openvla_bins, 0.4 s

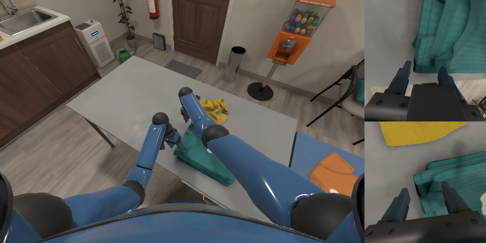R 62 2 927, 20 64 74, 86 25 -44, 66. L -31 142 830, 31 66 68, 83 16 -53, 57. Base. Head 0 56. Camera 1631, 0 -56 -83

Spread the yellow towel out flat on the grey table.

106 113 129 139 109 140 189 105 113 130 141 108 141 185 128 128 128 128 128
